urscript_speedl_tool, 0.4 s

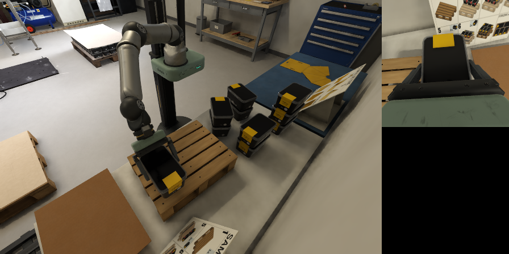R -98 526 306, 41 73 -54, -80 0 -60, 109. Base. Camera 1484, 0 73 69, 100 0 0

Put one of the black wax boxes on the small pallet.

speedl(in_tool([-0.012, 0.005, 0.010, 0.01, -0.01, -0.01]), a=5)
rq_move(46)
set_base([0.000, 0.000, 0.000])
